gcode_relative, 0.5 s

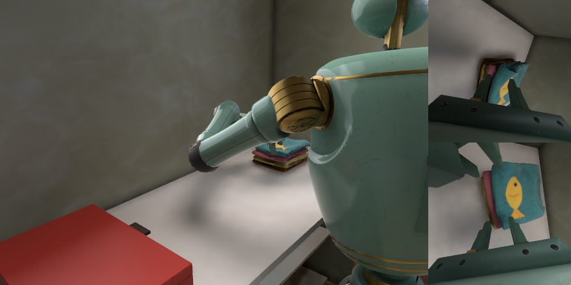R 523 78 889, 46 -33 -82, 45 -71 54, 38. L 617 140 889, 39 -61 -69, 37 -58 72, 38. Base. Camera -583 594 1312, 92 -23 -32, -25 -97 -3

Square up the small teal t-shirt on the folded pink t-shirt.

T1 G91 G1 X3.3 Y-4.9 Z30.8 A2.5 B2.0 C0.1 S61.8
T2 G91 G1 X3.2 Y-5.4 Z31.4 A3.0 B2.1 C0.2 S61.7
